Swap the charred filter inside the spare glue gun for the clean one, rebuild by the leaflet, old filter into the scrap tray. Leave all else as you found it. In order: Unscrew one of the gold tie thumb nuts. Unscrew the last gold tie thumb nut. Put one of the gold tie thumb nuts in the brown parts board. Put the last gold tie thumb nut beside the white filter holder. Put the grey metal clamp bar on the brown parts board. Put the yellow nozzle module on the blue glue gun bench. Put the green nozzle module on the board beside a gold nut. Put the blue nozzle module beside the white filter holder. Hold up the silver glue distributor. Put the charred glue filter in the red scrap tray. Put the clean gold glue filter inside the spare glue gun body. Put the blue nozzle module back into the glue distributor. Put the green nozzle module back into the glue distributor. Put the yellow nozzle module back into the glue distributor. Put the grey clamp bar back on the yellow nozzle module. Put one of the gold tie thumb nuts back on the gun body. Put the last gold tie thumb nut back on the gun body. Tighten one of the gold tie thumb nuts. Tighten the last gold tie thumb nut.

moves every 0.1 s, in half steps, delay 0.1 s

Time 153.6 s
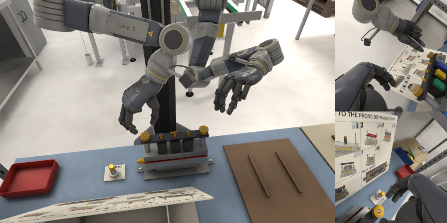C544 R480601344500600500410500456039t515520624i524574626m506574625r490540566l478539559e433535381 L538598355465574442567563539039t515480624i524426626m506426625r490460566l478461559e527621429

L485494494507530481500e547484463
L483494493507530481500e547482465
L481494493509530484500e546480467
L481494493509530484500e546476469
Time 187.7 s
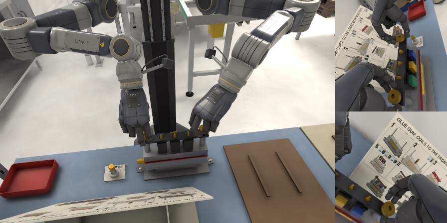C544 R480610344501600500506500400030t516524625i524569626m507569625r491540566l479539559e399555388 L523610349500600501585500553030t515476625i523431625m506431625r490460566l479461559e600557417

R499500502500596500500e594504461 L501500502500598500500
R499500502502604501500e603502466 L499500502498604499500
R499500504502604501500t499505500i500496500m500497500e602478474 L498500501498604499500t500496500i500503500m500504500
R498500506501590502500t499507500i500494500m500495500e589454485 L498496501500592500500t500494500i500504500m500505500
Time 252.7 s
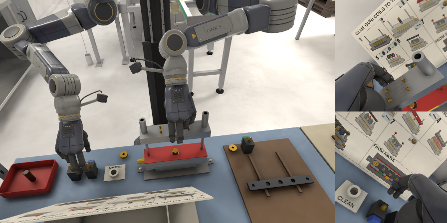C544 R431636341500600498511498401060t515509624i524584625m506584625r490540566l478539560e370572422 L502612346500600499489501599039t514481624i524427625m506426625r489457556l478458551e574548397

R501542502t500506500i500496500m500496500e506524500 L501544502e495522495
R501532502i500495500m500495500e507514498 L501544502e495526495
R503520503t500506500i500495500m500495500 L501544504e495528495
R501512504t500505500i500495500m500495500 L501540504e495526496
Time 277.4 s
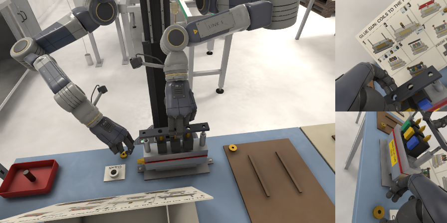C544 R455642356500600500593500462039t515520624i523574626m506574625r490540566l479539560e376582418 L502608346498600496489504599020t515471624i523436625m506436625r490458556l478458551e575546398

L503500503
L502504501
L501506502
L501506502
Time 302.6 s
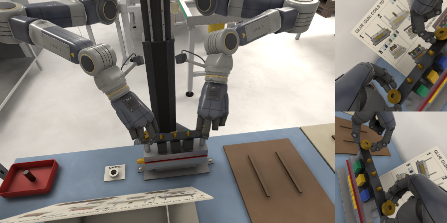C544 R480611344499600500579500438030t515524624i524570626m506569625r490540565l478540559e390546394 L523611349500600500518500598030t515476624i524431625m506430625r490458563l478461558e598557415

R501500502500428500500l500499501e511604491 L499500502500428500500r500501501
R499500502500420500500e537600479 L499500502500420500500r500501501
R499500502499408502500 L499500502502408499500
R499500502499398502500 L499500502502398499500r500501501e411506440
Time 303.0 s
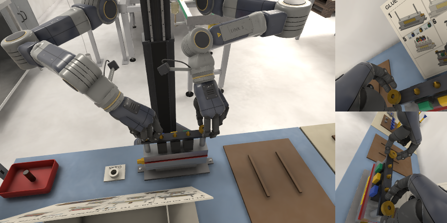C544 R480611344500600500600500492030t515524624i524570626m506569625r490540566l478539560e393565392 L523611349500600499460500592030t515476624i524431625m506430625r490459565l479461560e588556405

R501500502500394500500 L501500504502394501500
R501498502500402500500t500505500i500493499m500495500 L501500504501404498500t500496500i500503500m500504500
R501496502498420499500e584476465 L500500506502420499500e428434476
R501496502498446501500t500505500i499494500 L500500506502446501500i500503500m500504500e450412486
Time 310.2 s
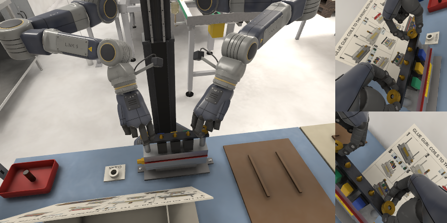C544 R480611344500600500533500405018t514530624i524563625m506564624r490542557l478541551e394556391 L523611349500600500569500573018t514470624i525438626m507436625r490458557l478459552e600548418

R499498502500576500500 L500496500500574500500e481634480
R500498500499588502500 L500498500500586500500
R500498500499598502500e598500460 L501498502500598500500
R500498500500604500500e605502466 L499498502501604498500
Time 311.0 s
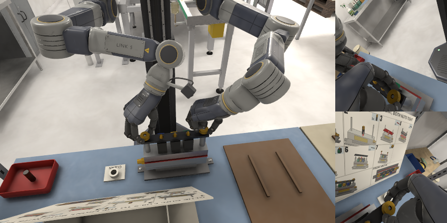C544 R481611344500600499417499445020t513529624i524563625m506564625r490542556l478542551e427550378 L523611349499600500587501451020t515472624i525438626m507436625r490458556l478458551e580566401

R499498502502428501500t501497500i500504500m500503500e447476510 L499498504501426498500t499503500i500497500m500497500
R498498506500400500500t501497500m500503500 L499498502500398500500t500503500i500496500m500496500
R496498505500396500500m500502500e405480528 L499498502498394499500t500503500i499494500m500496500r500500503l500502504e572508563
R497498503500400500500i500501500r500500501 L499498502498400499500m500498500r500501504l500501503
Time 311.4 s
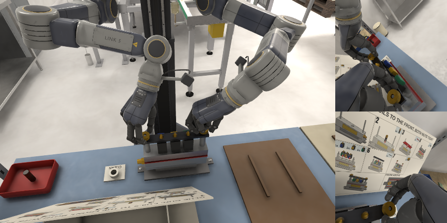C544 R481611344500600500455500411027t513525624i524567625m506568625r490542556l478542551e419545380 L523611349500600500600500501027t515475624i525433626m507432625r490458556l478458551e589568407

R497500503502406501500t501499500i500501500r500498503l500499504e413496536 L498500501500406500500i499498500r500502507l501502506e546476544
R498502501502414499500i500502500m500501500r500498506l500499503 L498500501499412502500l500500503
R498500501501420498500r500499504l501498506e434508536 L499498502498420501500m499500500r500500504l500500503
R499498502501422498500t501500500r500500503 L499498504500424500500r500500502l500500502e504466501
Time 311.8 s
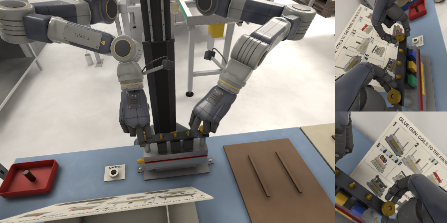C544 R480611344499600500522500402029t514524624i524568625m506569625r490540560l478541554e401544388 L523611349500600500576500565031t515476624i524430626m507430626r490460563l478460557e600564417

R499498502500426500500r500500502l500500503 L499500504500426500500t500499500r500500502
R498498499501430498500i499500500r500500502l500500502 L498500501500428500500
R498498499501430498500r500500502 L498498501500430500500r500500501l501500501
R498498499501430498500r500500502 L498498501500430500500
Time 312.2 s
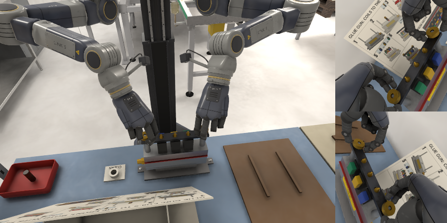C544 R480611344499600500571501429030t515524624i524569625m506569625r490541563l478540558e391547394 L523611349500600500530500595030t515476624i524430626m506430626r490460565l478460558e599557416

R500498500501430498500r500500502l500500501e501574496 L499498502500428500500
R501500502500428500500r500500502e515594492 L501500502500428500500l500501501
R499502502500418500500e538590481 L499500502500418500500
R499502502500406500500 L500500500500406500500
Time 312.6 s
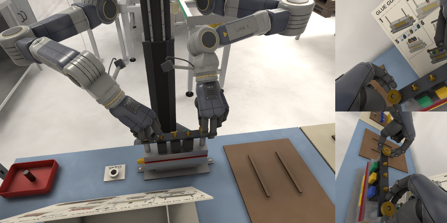C544 R480611344500600500597500477030t515524624i523569625m506569625r490540566l478539559e391563393 L523611349500600500475500597030t515475624i524430626m506430626r490460566l479461559e591555408

R499500502499398502500 L500500500501398498500e410508442
R499498502498394501500i500501500 L499502504502394499500i500502500m500501500
R501496502498404499500t500504500i500496500m500496500 L500500506502404499500t500495500i500507500m500505500
R503498505500422500500e584476465 L500500506502422501500e430430477
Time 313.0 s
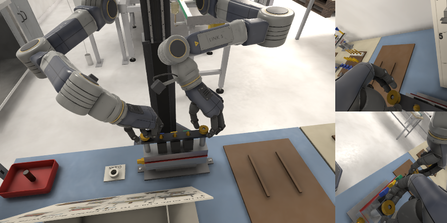C544 R480611344501600500586499551030t515524624i523569625m506569625r490540566l478539560e406569385 L523611348500600500415500553029t515475624i524431626m506431626r490460566l479461560e573558396

R501496502499450502500m500496500 L501500504500450500500i500507500m500506500e452410487
R499496504499480502500t500500501i500496500m500496500 L501492504500478500500i500502499m500500499
R499498504t500498500i500501500m500496500 Lt501489497i499506498m500504498r500500499l500499499
Rt501506498i500499499m500498499 Lt502480494i498511496m500508496r500500497l501500497
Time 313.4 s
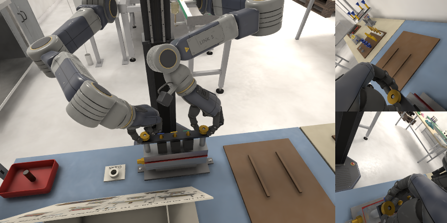C544 R480611344501600501567499575023t515526625i523564625m506565625r490540566l478539560e418565380 L523611348500600500403500524022t515472625i524436626m506435625r490460566l479461560e563547393

Rt502516495i499495498m500494497r500500497l501500498 Lt503475491i497515495m500512496
R499500502498528501500t502524492i499489497m499490495 L499498502500528500500r500500497l501500497e511474507
R499500502498572501500t502523493m499489495l501500497 L501498502500572500500t503476491i497516495r500500497l501500497e544454522
R499498502498600499500t501519494i499491498m499490496r500500497 L501498502499600502500t502480494i498513496m500509497
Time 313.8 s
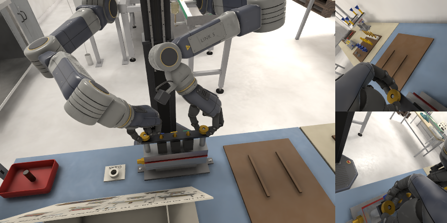C544 R480611344500600500578501563019t516530623i524564624m506564625r490540564l479539558e415566381 L523611348500600501408500540018t515470624i524437626m506437625r490460562l479461556e564545393

R499498502501606498500t501516495i498493498m500491496l501500498e411514546 L501498502500606500500t502477492i498515495m500510496r500500497l500500498
R501498502501602498500t502518494i498491497m500490496r500500497l500500498 L501498502500602500500t502476491r500500497l500500498
R501498502500596500500t502521493i498490497m500489496r500500497l500500498 L501498502499596502500l500500498
R502498501498590499500l500500498 L499498502499590502500r500499498l500499498e574506554
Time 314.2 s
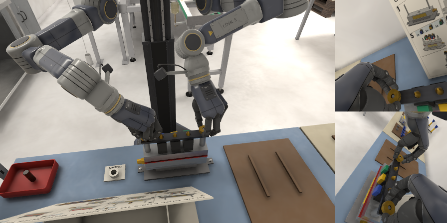C544 R480611344500600500599500490019t515530624i523564625m506564625r491540561l479540555e396569391 L523611349501600501463500593018t516470624i525437626m506437625r490460559l479461554e581540402

R502498501498584499500r500501497l500501498 L499498502499582502500
R499498502501578498500l500501498 L499500502499578502500e549512542
R499498502501574498500e504476495 L499500502499576502500r499499499l500499499
R499500502500572500500r499501498l500501498 L499498502499572502500
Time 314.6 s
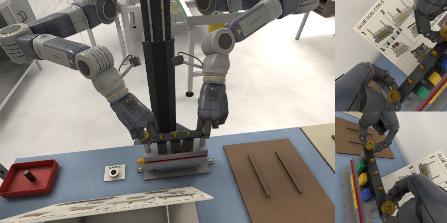C544 R480611344500600500575500434019t515530624i523563625m506564625r491541558l479541553e389562395 L523611349501600500524499597018t516469624i525437626m506437625r491459557l479460552e594541413

R500498500500570500500 L499498502499568502500
R500498500500568500500 L499498502499566502500r500499499l500499499e516546509
R500498500500570500500 L499498502500568500500
R500500500499572502500 L498498501500572500500t502479493i497514495m500509496r500498499e493594488
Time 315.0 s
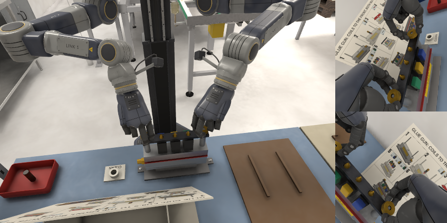C544 R480611344500600500531500405019t515529624i523563625m506564625r490542556l478541551e394559391 L523611349500600500569500572018t516470624i525437626m506436625r490458556l478459551e600549418

R499500502499576502500 L498498501500576500500t502477492i496515495m500510496e475610477
R500498500500588500500 L499498502500588500500t502476491
R498498499500600500500e595508462 L499500502500600500500
R498500501502604501500e603488466 L499500502500604500500
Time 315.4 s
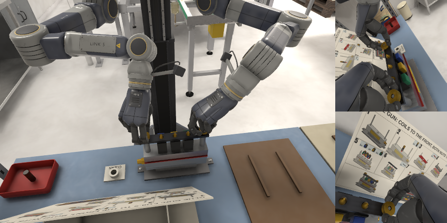C544 R480611344501600500470500405019t514529624i523563625m506564625r490542556l478541551e408558383 L523611349500600500598500517018t515470624i524436626m506437625r490457556l478458551e596567413

R499500502501602502500t502516495i499494498m500493497r500501500 L499500504498602499500t501483494i498511496m500507497
R499498502501588502500t500505499i500498499m500498499 L499498504498588499500t500495499i500503499m500502499
R499498502502556501500t500499500i500501500m500501500r500499500 L499498504501556498500t500501500i500499500m500499500
R499498504500488500500t501498500i500503500m500502500r500499500e505384505 L499498504501486498500t500502500i500497500m500498500e511498507
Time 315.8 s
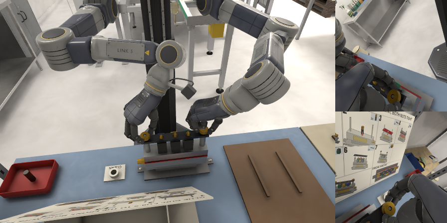C544 R481611344500600500416500446021t512528624i523563624m506565625r490542556l478541551e427559378 L523611348499600500587501450020t515471624i524436626m506436625r490457556l478458551e580567401

R499500504500424500500t502497500i500504500m500503500e458354517 L499500504499422498500t500503500i499496500m500496500
R493498509502398501500 L503498505498396499500t500503500i500495500m500495500
R498500508504394501500i500501500 L501498504500394500500t500503500i500496500r500501502l500501501e572508563
R498500501502400501500t500499500i500501501m500501500r500500502l500499501 L496498501500400500500t500502500i500498500r500502506l501502505
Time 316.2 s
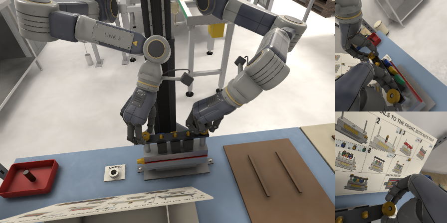C544 R481611344500600500456500410027t514525624i523567624m506568625r490541556l478541551e420540381 L524611349500600500600500503028t515475624i524431626m506432625r490457556l478458551e589568408

R496500501501406498500m500501500 L496500499498406501500r500502504l500502504e543476541
R498500501501412498500i500501500r500499505l500499503 L498498499498414501500r500502506l501501506
R499498502500418500500t501500500i500501500m500501500l501499506 L499496504499420502500i500501499r500501505
R501498502501422498500i500502500 L499498504499422502500l501500504e504466501
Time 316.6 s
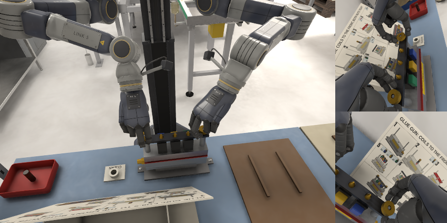C544 R480612344499600500524500403029t514524624i523567625m506569625r490541559l478540553e401541388 L523611348501600500575500566031t515476624i524430626m506431625r490460562l478461556e600563418

R499498502501428498500r500500502e458520524 L499500504500426500500l500500502
R498498499501432498500r500500502l500500502 L498500501500432500500r500500501e482480476
R500496500499432498500r500500502l500500502 L498498499500432500500r500500501
R500498500499432498500r500500502 L499500502500430500500
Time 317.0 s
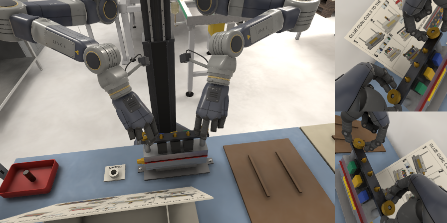C544 R480612344499600500571501430030t515524624i523569625m506569625r490540563l479539558e392544394 L523612349500600500529500596030t515476624i524431625m506431625r490460565l478461559e599556416

R500498500501430498500r500500502e497580497 L499498502500430500500
R501498502500428500500r500500502e518600486 L499498502500428500500
R499500502500418500500r500500502e536594481 L499498502500418500500
R498502501500406500500 L501500502501406498500
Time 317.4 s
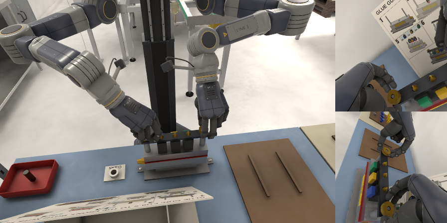C544 R480611344500600500597500476030t515524624i523569625m506569625r490540565l479539559e391561393 L523611349500600500475500597030t515476624i524431625m506431625r490460566l478461559e591555408

R499500502499398502500 L500500500501398498500e410508442
R501500502498394501500m500499500 L499502504502394501500i500499500
R501498502498404499500t500504500i501496500m500495500 L500500506502404499500t500495500i500503500m500504500
R501496502500422500500 L500500506502422499500
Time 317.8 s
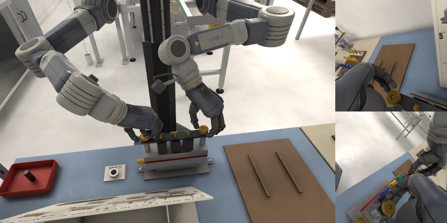C544 R480612344501600500586499551030t515524624i523569625m506569625r490540566l479540559e406568385 L523611348500600499415500552030t515476624i524431625m506431625r490460566l478461559e573557396

R501496502499450502500i500496500m500495500e560478477 L501500504502450501500m500504500e450410486
R501498504499478502500t500503500i500495500m500499500 L501498504500480500500t500501500i500503500m500504500
Rt500499500i500498500m500501500 Lt500498499i499500500m500501500
R499498502t501509498i499497499m500496498r500500499l500500499 L499500504502500501500t501486496i499504499m500504498r500500498l501500499
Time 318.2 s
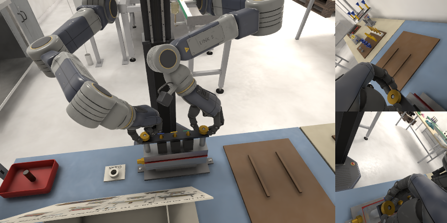C544 R480611344501600501566499575023t515527624i524564625m506565625r490540566l479540559e418565380 L523611349500600500403501524024t515474625i524434625m506436625r490460566l478461559e563547393

Rt502519494i499493497m500491496r500500497l500500497 L500500500t502478493i499508497m500508496r500500497l501500497
Rt502518495i499493498l501500497 Lt503476492i499511497m500510496
Rt502517495i499492498m499491497r500500497 Lm500510496r500500497
R501498502498530501500r500500497l501501498 L502498501500528500500r500500497l500500498e514474508
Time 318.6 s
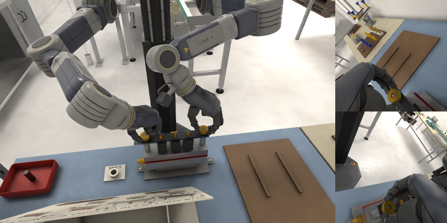C544 R480611344501600501566499575020t515529624i524564625m507564625r490540563l479540557e418565380 L523611349500600500403500524019t514470623i523435625m506436624r490460563l479461557e563548393

R501498502498574501500l500500498 L504498499500572500500m499510496l500500498e546454523
R501498502500598500500r500500497l500500498 L504498499499600502500r500500497l500499498
R501498502501606498500t501518495r500500497l500500498e411514546 L502498499499608502500
R502498501500604500500t502520493i498491497m500490496l500501498 L502498499498604499500t503477492i499510497r500499497l500499498
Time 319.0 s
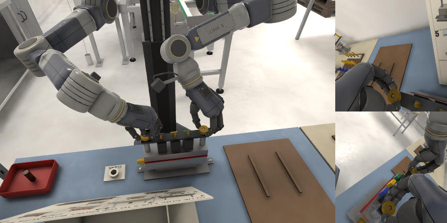C544 R480611344500600500596500528019t515529624i524563625m506564625r490540560l479540554e405568386 L523611349500600501430499572019t515470624i523435625m506437624r490460560l479460554e572541397

R502498501498596499500t502523492i498490497m500489496r500501497l500501498 L500498500498596499500
R502498501499588498500t502524491m500488495l500501498e457468528 L500498500499590502500e573504553
R500498500501582498500t502524492 L500498500499586502500m500508497r500499498l500499498
R500498500501578498500r499501499l500501499e491464504 L499498502499580502500e550510545
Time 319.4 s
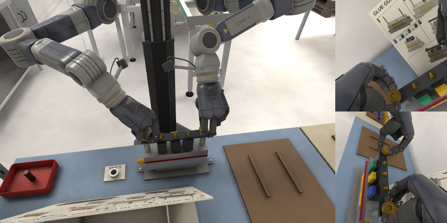C544 R480611344500600500591500458019t515529624i523563625m506563625r490541557l478541552e391565394 L523611349501600501495499600018t516470624i523435625m506438624r490459558l478459553e589540408

R500498500500576500500 L499498502499574502500
R500498500500572500500 L498498501498570501500t502477492i499511497r499498499
R500498500500570500500r500502499 L498498501498568501500
R500498500500570500500 L498498501500568500500
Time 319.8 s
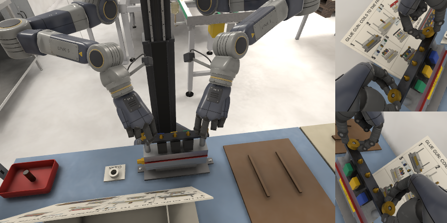C544 R480611344500600500555500416019t515529624i523562625m506563625r490542556l478542551e391557393 L524611349500600500548500587018t516469624i524435625m506437624r490457556l478458551e598544417

R500498500500570500500 L498498501500570500500e505574497
R500498500500570500500 L498498501498572499500e496600493
R500498500499576502500 L498498501498578499500e475606479
R498498501499588502500 L497500503500588500500
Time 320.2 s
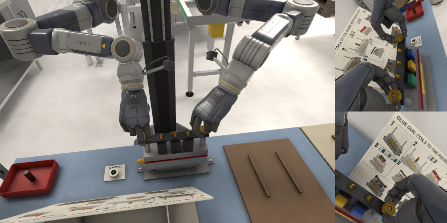C544 R481611344500600500504500400019t514529624i523562625m506563625r490543556l478542551e400555387 L524611348500600499586500550018t516469624i524435625m506437624r490457556l478458551e600560417

R498498499500600500500e594508461 L497500503502598499500
R498500501502606501500e603502466 L497500503501606498500
R497500503501604502500t503518495i499494498m499492497 L498500506500604500500t500484495i498508498m500506498
R497498503501588502500t501505499i500498499m500497499 L498498506500588500500t500495499i500502499m500502499
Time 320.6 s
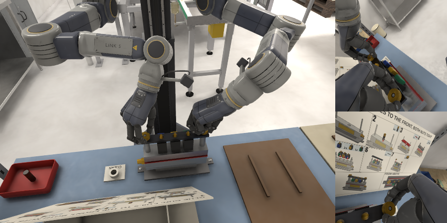C544 R481611344500600500435500424019t513529624i523562625m506563625r490543556l478542551e419556380 L523611348499600499598501478018t516469624i524435625m506437625r490457556l478458551e588568407

R499498504502556501500t501499500i500501500m500501500 L498498506501556498500t500501500i500499500m500499500
R499498504502486501500t501498500i500503500m501502500 L498500506501486496500t501502500i501498500m500498500
R499498504502424501500t501497500i500504501m500503500e455374515 L500500506501424498500t500503500i500497500m500497500e566514545
R498498506500398500500t500497500i500504500m500503500e433360525 L500498506498398499500i500497500m500497500
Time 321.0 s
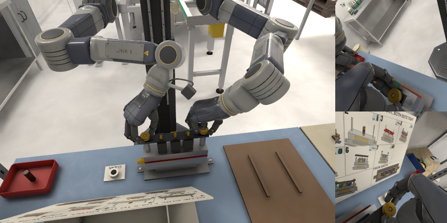C544 R481612343500600500425500434023t514526624i523564625m506566625r490543556l478542551e427559378 L523612348500600500593500464023t515472624i524433625m506435625r490457556l478458551e580567401

R493498509502396501500m500502500 L500496506500394500500i500499500
R496500505502400501500i500502500r500499501l500500501 L499498502500398500500
R496500499500406500500m500501500r500498502l500498502e416500535 L496500499500406500500e544480543
R498500499501414498500t501500500i500502500r500497503l500499503 L496500499498414501500
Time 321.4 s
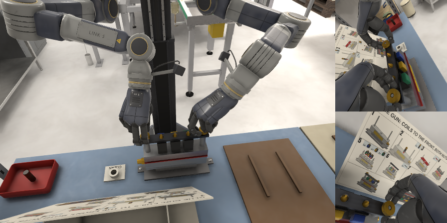C544 R481611344499600500492500400029t514524624i523567625m506568625r490542556l478542551e410541384 L524611349501600500592499540027t516473624i524431625m506432625r490457556l478458551e596569414

R499500502501420498500r500499506l501498505e435508534 L499498502498420501500t500502500m500499500r500501502l500501501
R501498504501422498500i500501500r500499504 L501498504500424500500e507474504
R499498502501426498500r500500503l500500502 L499498504500426500500r500502506l501502505
R498498499501432498500r500500502l500500502 L498498501500430500500i500499500r500501504l500501504
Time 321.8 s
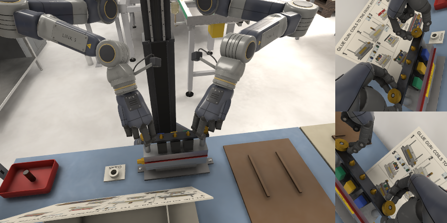C544 R480612344499600500551501414030t515524624i523569625m506569625r490540562l478540556e396541392 L524612349501600500553499585028t516475624i524432625m506432625r490458557l478459552e601561418

R499498498501434498500r500500502 L498498499500432500500m501499500l501501503
R500498500501434498500r500500502 L499500502500432500500r500500502l500500502
R500498500499432498500r500500502l500500502e497578497 L499498502500432500500r500500502e463492461
R501498502498430499500r500500502e513598489 L499498502500430500500r500500502l500500502
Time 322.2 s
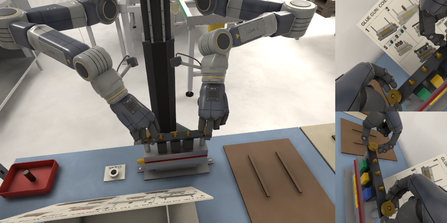C544 R480611344500600500586500450030t515524624i523569625m506569625r490540564l478540558e390550394 L523611349500600500504500600029t516475624i524431625m506431625r490459562l478460556e596559413

R499500502500420500500l501500501e536598481 L499500502500422500500r500500502e440494446
R498502501500408500500r500500501 L499500502500408500500r500500502l501500502
R499502502499400502500 L499500502501398498500r500500502e412508443
R501500502499394502500 L499502504502394499500e405488447
